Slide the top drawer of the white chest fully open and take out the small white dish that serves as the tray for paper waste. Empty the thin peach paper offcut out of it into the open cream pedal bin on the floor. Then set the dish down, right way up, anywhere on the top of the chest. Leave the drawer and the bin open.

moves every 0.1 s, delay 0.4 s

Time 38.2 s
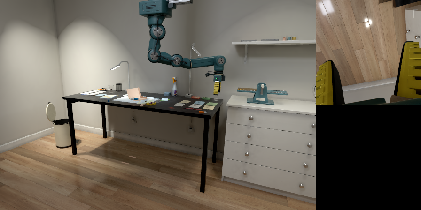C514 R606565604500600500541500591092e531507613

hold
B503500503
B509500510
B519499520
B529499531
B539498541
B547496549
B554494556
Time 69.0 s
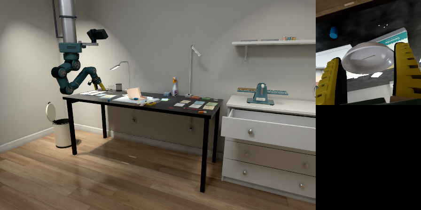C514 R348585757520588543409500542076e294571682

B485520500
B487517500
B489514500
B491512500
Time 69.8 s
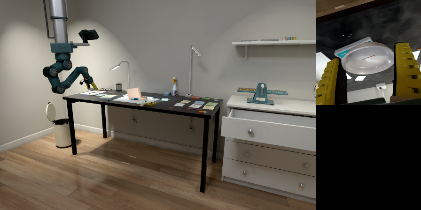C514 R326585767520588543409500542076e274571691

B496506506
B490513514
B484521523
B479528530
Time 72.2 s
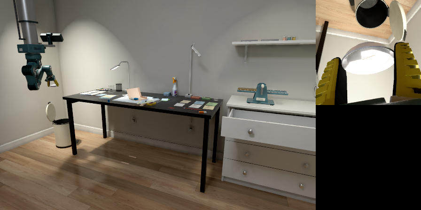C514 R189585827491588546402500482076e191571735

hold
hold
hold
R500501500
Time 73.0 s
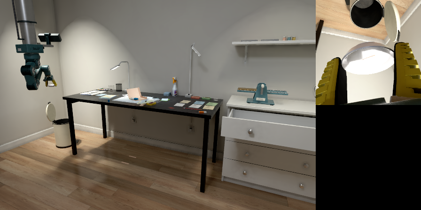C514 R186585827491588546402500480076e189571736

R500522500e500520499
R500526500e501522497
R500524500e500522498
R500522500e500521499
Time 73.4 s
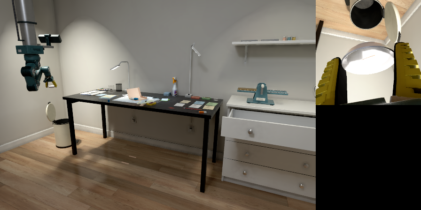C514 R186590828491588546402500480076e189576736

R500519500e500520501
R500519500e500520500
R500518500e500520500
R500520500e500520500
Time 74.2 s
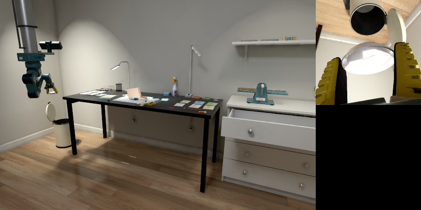C514 R186608828491588546402500480076e189594735

R500519500e500519500
R500518500e500518500
R500518500e500518500
R500518500e500518500
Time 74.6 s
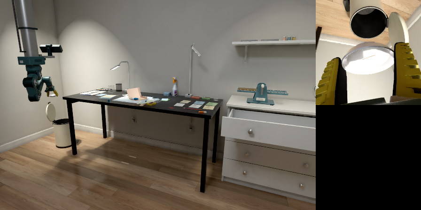C514 R186617828491588546402500480076e189603735

R500518500e500518500
R500517500e500518500
R500518500e500518500
R500518500e500518500
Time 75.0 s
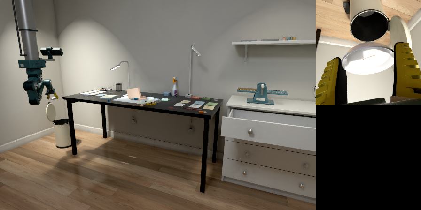C514 R186625828491588546402500480076e189610735

R500518500e500518500
R500517500e500518500
R500517500e500518500
R500517500e500518500
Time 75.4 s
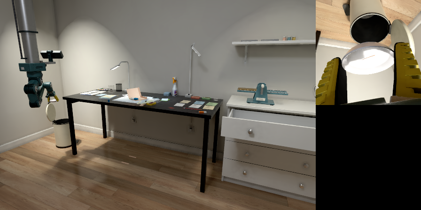C514 R186633828491588546402500480076e189618735

R500517500e500517500
R500515500e500516501
R500511500e499515503
R500505500e499511503
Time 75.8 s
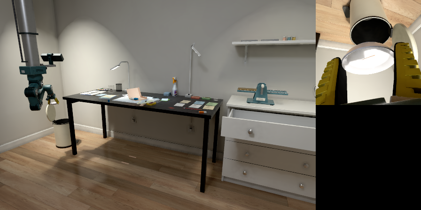C514 R186640828491588546402500480076e189626735

Re500505502
hold
hold
R500501501
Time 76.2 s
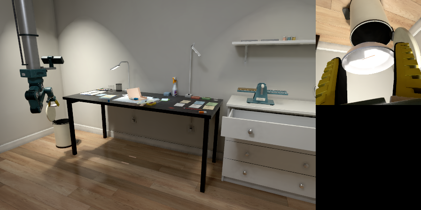C514 R186646828491588546402500480076e189632736

R499505508503503502500
R497509517506506505500
R495513526508508507500
R495516532510510509500
R495518535512511510500
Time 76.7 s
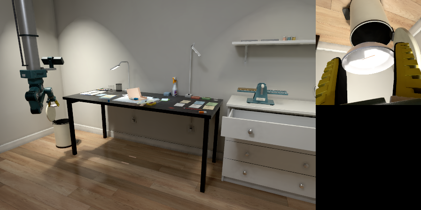C514 R186646828491588546402500480076e189632736

R495518535512511511500
R494518536512511511500
R494518537512511512500
R494518536512510512500
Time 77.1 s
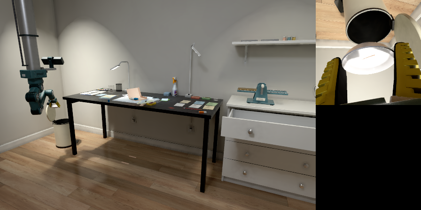C514 R184652840488581558401490493076e189636738

R495517535512509513500
R494518535512509513500
R494518536512508513500
R494517535513507513500
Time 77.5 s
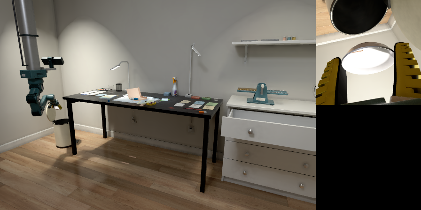C514 R182660855485568572404474505076e188641742

R495515533513506513500
R496512529515505512500
R497508525516503510500
R497504519518502508500
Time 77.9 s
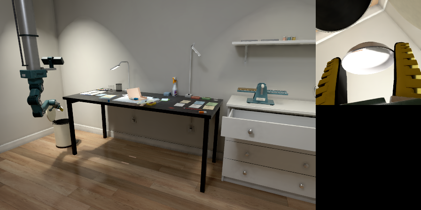C514 R179668870484551584411455510076e187646748

R498501516519501505500
R497500513519500504500
R498498511519500504500
R499497509519500504500
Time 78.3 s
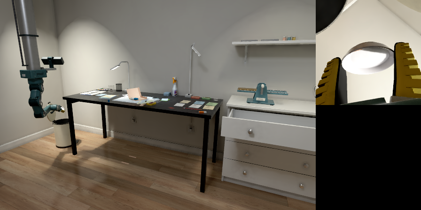C514 R177672882482529594421439504076e186649754

R499496508519500503500
R499495506519500503500
R499494505519500504500
R499493503519500504500
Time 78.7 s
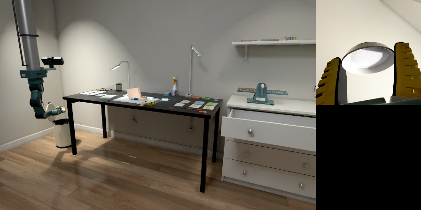C514 R176672888482501598425435487076e185652759

R499492502519500503500
R500492501519500503500
R500492500518500503500
R500493500515500503500e495498531
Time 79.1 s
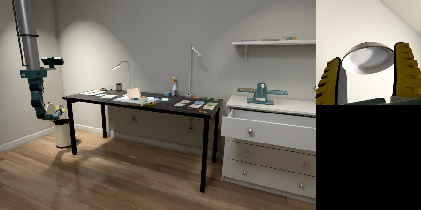C514 R176670890482473595428438469076e183654769

R500494500512500502500e495497526
R500497499507500501500
hold
hold
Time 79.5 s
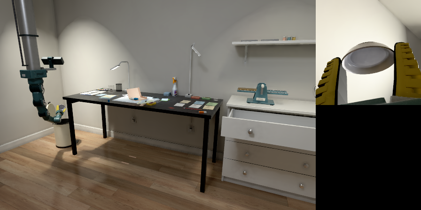C514 R175667890484448584431445453076e180653783

R500500500502507491500
R500500500504515480500
R500500501506523469500
R500500500507528462500
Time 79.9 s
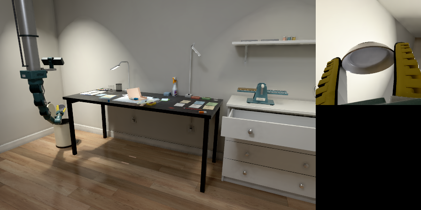C514 R175666890485441579431448449076e180652787

R500500500507531458500
R500500500508532458500
R500500500508532458500
R500499501508532457500
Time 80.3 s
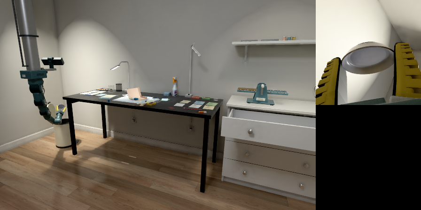C514 R175666890485441579408479467076e180652787

R500500500508532457500
R500500499508531458500
R500500500508531458500
R500499500508532457500
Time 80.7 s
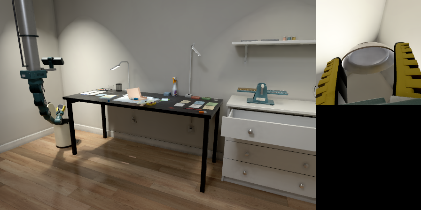C514 R175666890485441579409540513076e179652787

R500499500508532457500
R500500500508532457500
R500500500508532458500
R500500501508532458500
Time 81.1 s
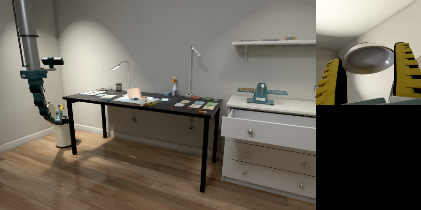C514 R176666890485441579465578551076e180652787

R500500500508532457500
R500500500508530458500
R500500500506525465500
R500500500504519474500
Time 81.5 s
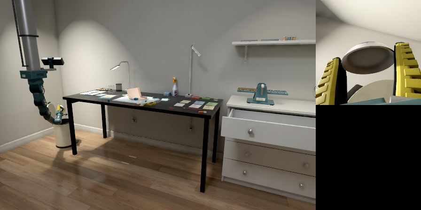C514 R176666890486441579541569559076e179652787

R500500500499511485500
R500500501493504493500
R500501500488500497500
R500501499487500498500
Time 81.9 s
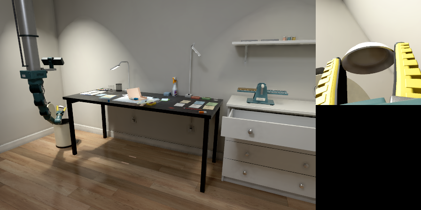C514 R176666890485441580589527537076e180652786

R500501500486500498500
R500501501486500497500
R500501500487500497500
R500501499487500498500
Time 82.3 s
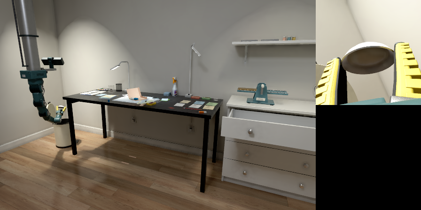C514 R176666891484453586594520529076e182654775

R500501500487500498500
R500501501487500498500
R500501501486500497500
R500500500486500497500
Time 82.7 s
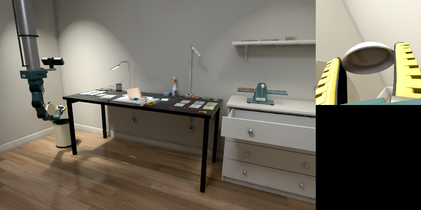C514 R176666891482469593594521525076e183654768

R500501499487500498500
R500501500487500498500
R500501501489500498500
R500500501492500498500
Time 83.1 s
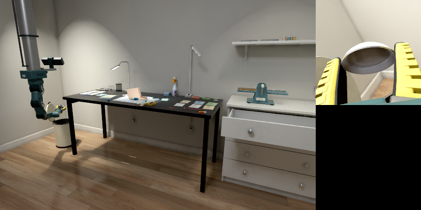C514 R175667891482491598595522520076e184653761

R500501500495500499500
hold
hold
hold
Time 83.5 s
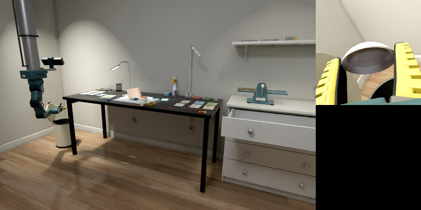C514 R175667891482509598596523516076e185651760

hold
R500499500498501511500
R500499500496503525500
R500500500493505538500
R500501500491506544500e500502500
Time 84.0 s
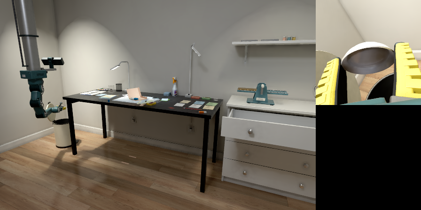C514 R175667891482512598596523515076e185651760

R500500500492505540500
R500499500494504531500
R501496498493503517500
R501494495490501505500
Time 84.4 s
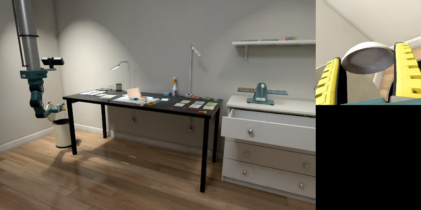C514 R175667891482512598574567505076e185651760

R501490493486500499500
R501487492483500497500
R501485492482501496500
R502486491481501496500
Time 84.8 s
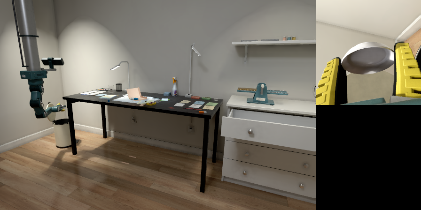C514 R176666890482518597552585493076e185651759

R502486491481500496500
R502486491481500497500
R502486491482500497500
R501488492483500497500
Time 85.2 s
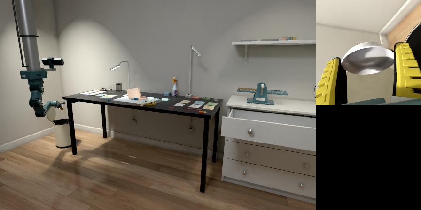C514 R176660886485543589556578472076e184647761

R501490494486500497500
R501493496490500498500
R500497497495500499500
R500499499
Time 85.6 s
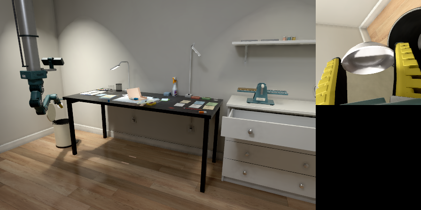C514 R177654882487565575559566453076e183642768

hold
hold
R500503502504500501500
R499506504508500502500
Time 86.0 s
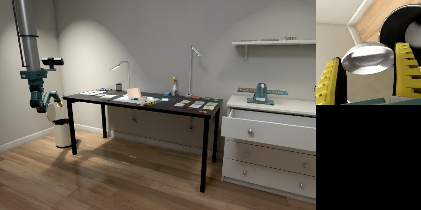C514 R177653881489572569560560447076e182640772

R499510505513500503500
R499511507516501503500
R499512508518501504500
R498512508519500504500
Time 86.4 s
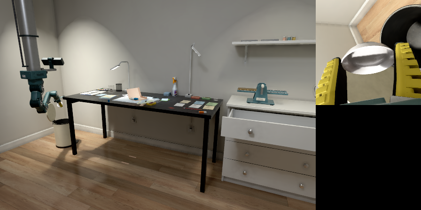C514 R177654882488568572559563450076e183642770

R498512508519500504500
R499512507518500504500
R499512507518500504500
R499511507518500505500
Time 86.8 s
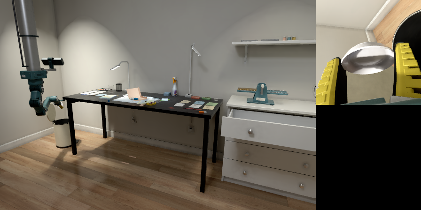C514 R177658885485551585556575465076e184645764

R499510507518500506500
R499508506518500507500
R498506505517500509500
R499504504515500510500
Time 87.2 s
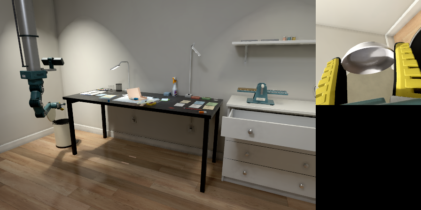C514 R176664888483523596550586489076e185650758

R500502503514500511500
R500501502514499512500
R500500501513498513500
R500498500512497514500
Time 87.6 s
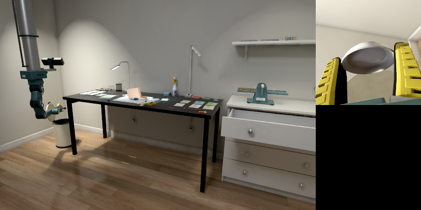C514 R175667890482497598539592510076e184653760

R500497500511497514500
R500498500511496514500
R500498500511496514500
R500498500511495514500
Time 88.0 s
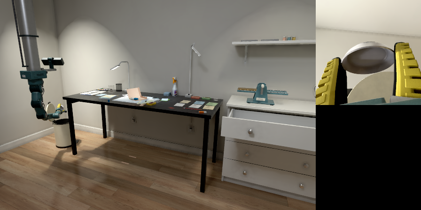C514 R176667891482475595520594529076e183655766

R500498500511495513500
R500498500511494512500
R500497500509495510500
R500498500507495509500
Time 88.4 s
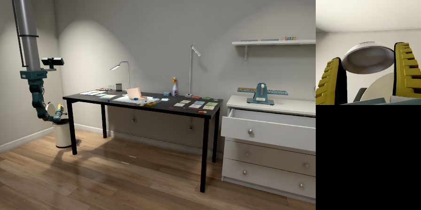C514 R176666891484458589501591542076e182655772

R500499499502491513500
R500500500498486519500
R500500500495479528500
R500500500493474536500
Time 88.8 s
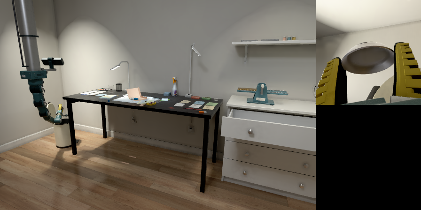C514 R176666890485442580481581555076e180653785

R500499500493471539500
R500499500493471539500
R500500500493471539500
R500500500493471540500
